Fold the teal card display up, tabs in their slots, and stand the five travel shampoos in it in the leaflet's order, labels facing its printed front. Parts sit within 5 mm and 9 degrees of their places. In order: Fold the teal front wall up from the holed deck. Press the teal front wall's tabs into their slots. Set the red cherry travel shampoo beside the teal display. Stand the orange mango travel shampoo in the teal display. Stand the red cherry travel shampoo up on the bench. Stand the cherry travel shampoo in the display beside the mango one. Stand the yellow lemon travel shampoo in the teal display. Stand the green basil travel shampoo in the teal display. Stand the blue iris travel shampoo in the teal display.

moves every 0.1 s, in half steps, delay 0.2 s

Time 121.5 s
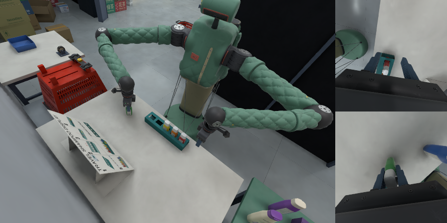C550 R461709423500600500495500600026e405645537 L568683355500600500436500423058e694624368

R499496503e500496493
R499492503
R501486502500502500500
R501478502500506500500
R506460499500512500500
R516440495500520500500
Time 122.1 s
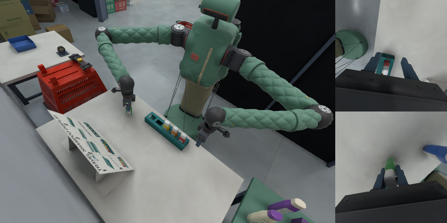C550 R461708423500600500495500600026e405643537 L568683355500600500436500423058e694624368

R535430489498526501500
R557432478500532500500
R577446469500536500500e517482418
R591462461500536500500e522486406
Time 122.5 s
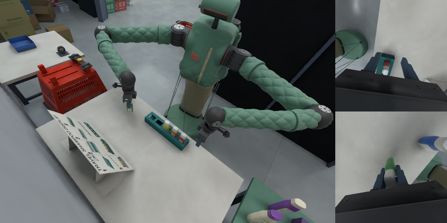C550 R464697422500600499509501600026e405640534 L568683355500600500437500423058e694624368

R599476459500534500500e526492402
R601488459500532500500
R600492460499532498500
R603496458499532498500
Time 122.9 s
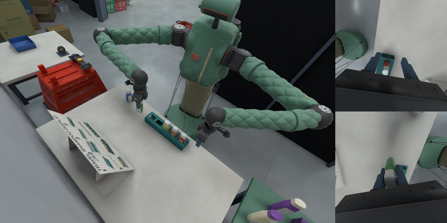C550 R483689414499600500534500594026e409636517 L568683355500600500437500423058e694624368

R595498461499530498500
R585502467498526501500
R560506476498520501500
R532510488499514498500e519506466
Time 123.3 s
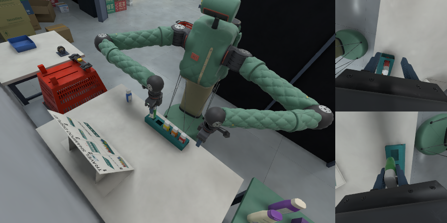C550 R504689405500600500555500584026e417637497 L568683355500600500436500423058e694624368

R511510498499508498500e508506486
R502506503
hold
hold
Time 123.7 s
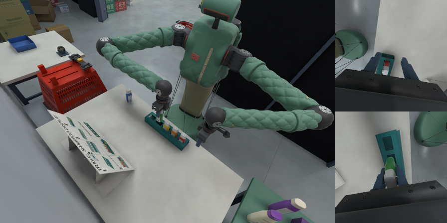C550 R512691402500600500564500577026e421637489 L568683355500600500436500423058e694624368

hold
hold
hold
hold
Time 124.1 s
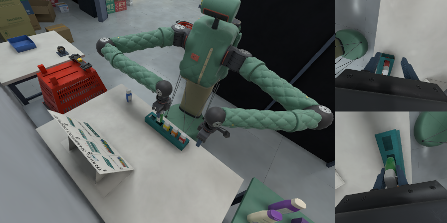C550 R513692402500600500564501577026e422637489 L568683355500600500437500423058e694624368

hold
R498496504
hold
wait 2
R502504503500502500500
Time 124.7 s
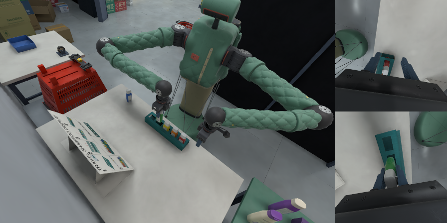C550 R512692402500600500564500577026e421637489 L568683355500600500436500423058e694624368

R502512503500506500500
R502520503
R501522502
R499522503500502500500
R499520503
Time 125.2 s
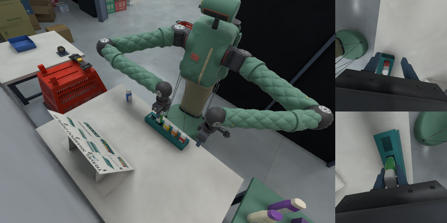C550 R513694402500600500566500575026e422639489 L568683355500600500436500423058e694624368

R499528503
R499536503
R499538503
R499532503
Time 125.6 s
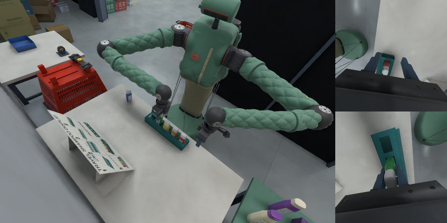C550 R513700402500600500566500575026e422642489 L568683355500600500436500423058e694624368

R499520503
R499512503
hold
hold
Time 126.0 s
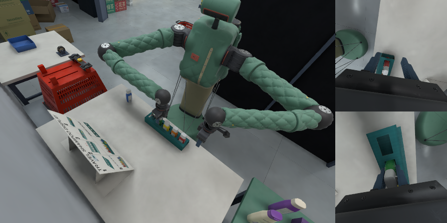C550 R513707402500600500566500575026e422646489 L568683355500600500436500423058e694624368

hold
R499498503500500500532
hold
hold
hold
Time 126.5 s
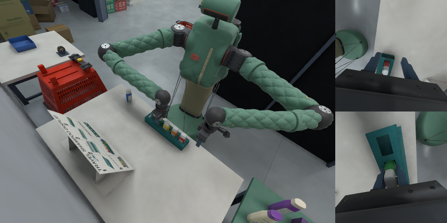C550 R513708402500600500566500575026e422647489 L568683355500600500436500423058e694624368

hold
hold
R501496502
R501494502
R499488503500498500500
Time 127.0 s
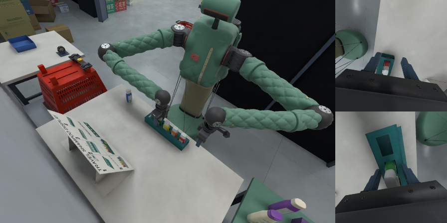C550 R513708402500600500566500575058e422647489 L568683355500600500436500423058e694624368

R496480505500496500500
R486470515500490500500
R472458531499484498500
R453454551499480498500
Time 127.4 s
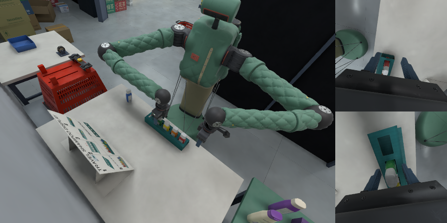C550 R512706402499600500565500576058e422646489 L568683355500600500436500423058e694624368

R436458565500476500500e462478578
R428466575500474500500e462480589
R424470577500474500500e462486598
R423478578500474500500e465494604
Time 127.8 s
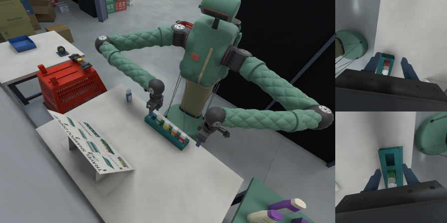C550 R501697413500600499552501585058e415641501 L568683355500600500436500423058e694624368

R423480575501470502500e471490600
R420482577501462502500e475492607
R421482579501454502500e480496609
R420484577500446500500e486498610
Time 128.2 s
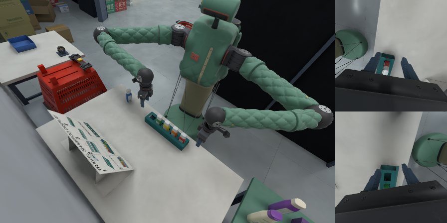C550 R485693428499600499533501594058e407638524 L568683355500600500437500423058e694624368

R424494577502436499500e492502605
R427494570503430501500e495502598
R435496563501428502500e499498589
R443498554500430500500e501500578
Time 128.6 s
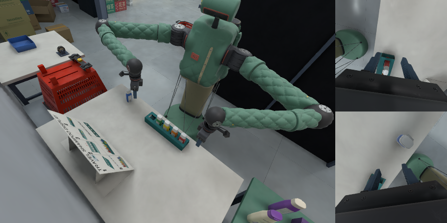C550 R469691444500600499492501600058e403636549 L568683355500600500437500423058e694624368

R457498541500440500500e503500554
R469496530501454502500
R482498520501470502500
R490498511500484500500
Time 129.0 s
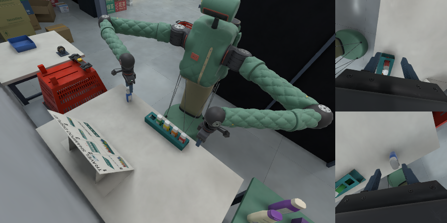C550 R458691454500600499447501585058e404636567 L568683355500600500437500423058e694624368

R496498505500494500500
hold
hold
hold
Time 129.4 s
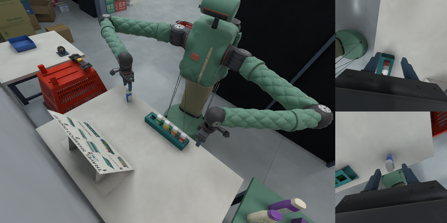C550 R455691456500600499438501579058e404636572 L568683355500600500436500423058e694624368

R503496501500498500500
R503498501500498500494
R503506498
R505516497500502500500
R505534497500502500494
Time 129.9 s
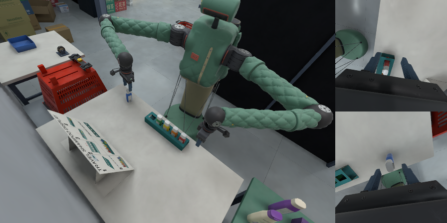C550 R455691456500600499438500578058e404636572 L568683355500600500436500423058e694624368

R505550497
R503558498
R501556502
R501542502
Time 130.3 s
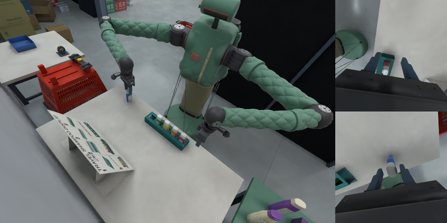C550 R456700455500600500438500579047e404638570 L568683355500600500436500423058e694624368

R501524502
R503512501
hold
hold
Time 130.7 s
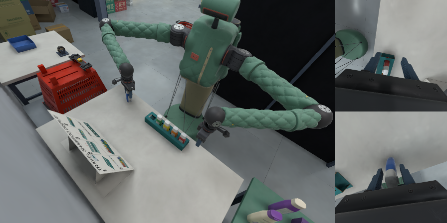C550 R456708455500600500438500579047e404642569 L568683355500600500436500423058e694624368

R501496502
hold
hold
R503496501
R504496500
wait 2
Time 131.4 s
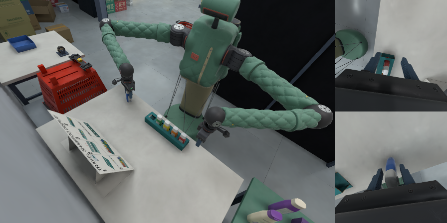C550 R456708455500600499438500579047e404642569 L568683355500600500436500423058e694624368

hold
R501498502500500500494
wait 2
R502496499500500500494
hold
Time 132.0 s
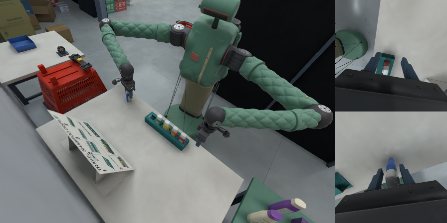C550 R456709454500600500438500579041e404642569 L568683355500600500436500423058e694624368

R501496502500500500494
hold
R501498502499500503494
hold
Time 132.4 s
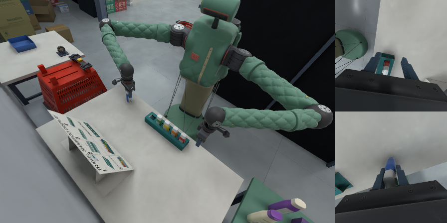C550 R456708454500600500438500579029e404642569 L568683355500600500436500423058e694624368

R503498501500500500494
hold
R501498502
R501496502
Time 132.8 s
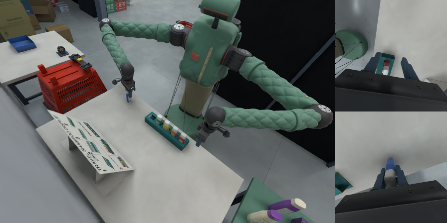C550 R457708454500600500438500579026e404642569 L568683355500600500436500423058e694624368

R501494502
R503486501500504500500
R504478500500510500500e499492487
R515468489500522500500e497488471
R531460473500538500500e497492446
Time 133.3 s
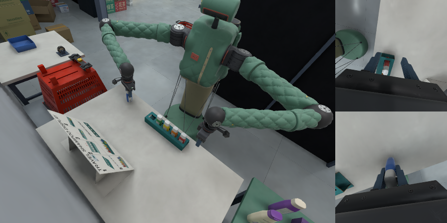C550 R457707454500600500440500580026e404642569 L568683355500600500436500423058e694624368

R549462453500548500500e495496420
R567466436500556500500
R574472429500558500500
R579472426500560500500
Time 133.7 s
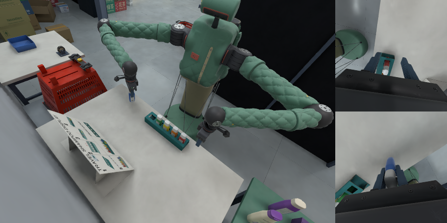C550 R464700447500600500465500594026e403639560 L568683355500600500437500423058e694624368

R578472427498560501500
R576472428498558501500e518496381
R578472427497560499500e526492378
R576474428499560498500e528494386
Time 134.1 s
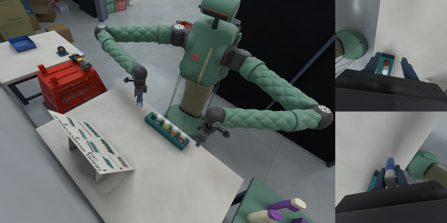C550 R480695431499600500509500600026e405639536 L568683355500600500436500423058e694624368

R573478434499556498500e533498393
R562482440500552500500e532498405
R543492459498540501500
R525504479497528499500
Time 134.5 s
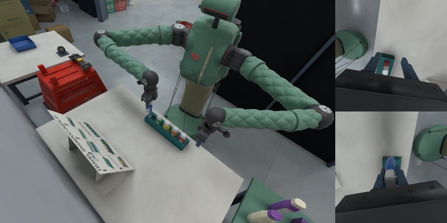C550 R496690416500600500548500588026e411637512 L568683355500600500436500423058e694624368

R509506495497516499500
R501504502
R499500503500502500500
hold
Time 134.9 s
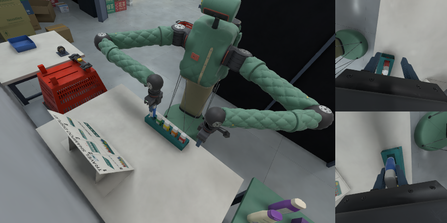C550 R501691411500600499564501577026e414637504 L568683355500600500436500423058e694624368

hold
hold
hold
hold
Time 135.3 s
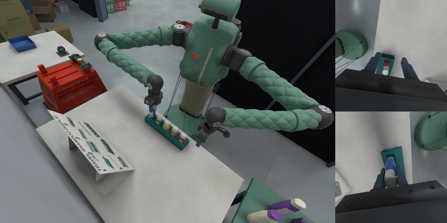C550 R501691411500600499564501577026e414638503 L569683355500600500437500423058e694624368

hold
R498498504
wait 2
R500496504
hold
R499498503
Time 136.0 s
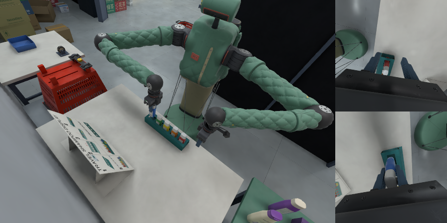C550 R501692411500600499564501577026e414638503 L568683355500600500436500423058e694624368

R499504503
R500512504500498500500
R500518504
R500520504500498500500
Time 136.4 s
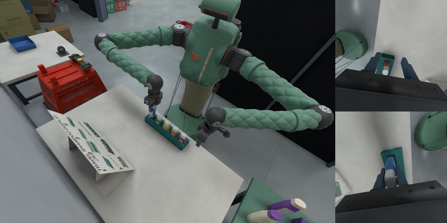C550 R501692412500600499564501577026e414638504 L568683355500600500436500423058e694624368

R499520503
R501522502
R501530502
R499538503
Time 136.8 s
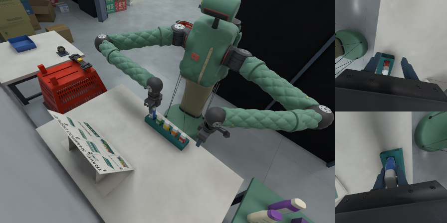C550 R501697412499600500563500578026e414641504 L568683355500600500436500423058e694624368

R499536503
R499528503
R499520503
R499512503
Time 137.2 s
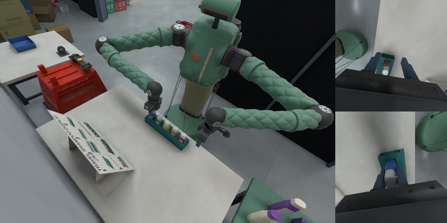C550 R501704412500600500563500578026e414645504 L568683355500600500436500423058e694624368

R499504503
hold
hold
R501498502500500500532
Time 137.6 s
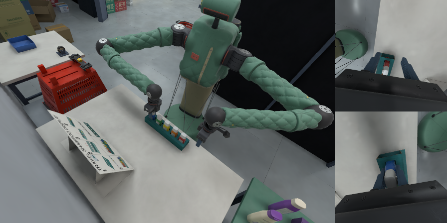C550 R501708412500600500563501578026e415647504 L568683355500600500436500423058e694624368

hold
hold
hold
hold
hold
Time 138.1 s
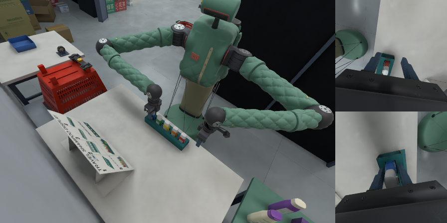C550 R501708412499600500563501578050e415647504 L568683355500600500436500423058e694624368

R500496504
R500494504
R499488503
R499478503
R499458503e500478496
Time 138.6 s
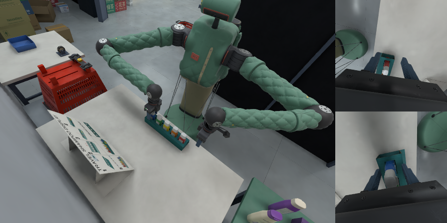C550 R501708412499600500563500578058e415647504 L568683355500600500436500423058e694624368

R500432504
R505410509
R508396514
R517394525
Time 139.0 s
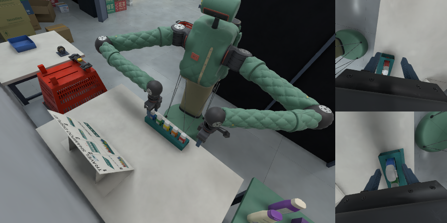C550 R501699412500600500563501578058e414642504 L568683355500600500436500423058e694624368

R528404544e498456504
R540424557e499460503
R549446564
R547472553
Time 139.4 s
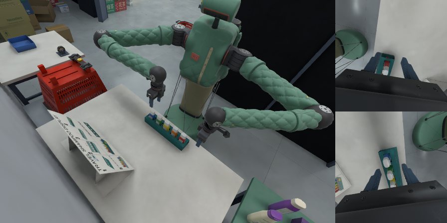C550 R504679417500600499563501578058e414632504 L568683355500600500436500423058e694624368

R536484537
R518494519
R508498509
hold
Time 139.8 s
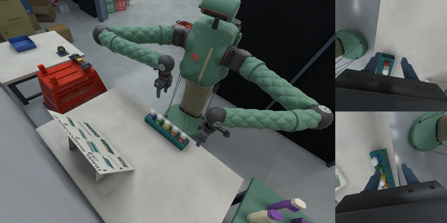C550 R513671427499600499563501578058e414627504 L568683355500600500437500423058e694624368

hold
hold
hold
hold
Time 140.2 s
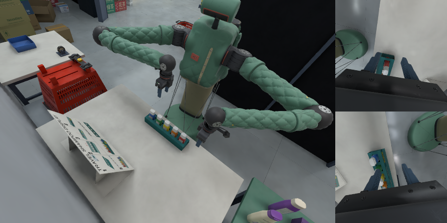C550 R514671428499600500563501578058e414627504 L568683355500600500436500423058e694624368

hold
hold
hold
hold
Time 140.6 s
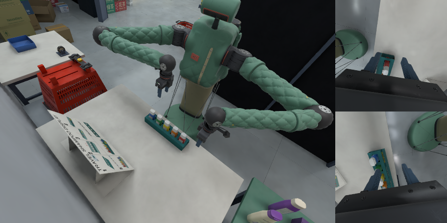C550 R514671428499600500563500578058e415627503 L568683355500600500436500423058e694624368

hold
hold
hold
hold
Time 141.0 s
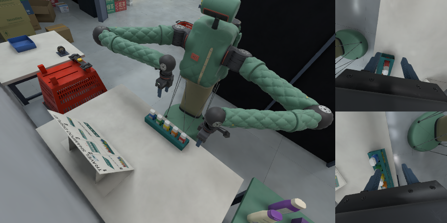C550 R514671428499600500563500578058e415627503 L568683355500600500436500423058e694624368

done
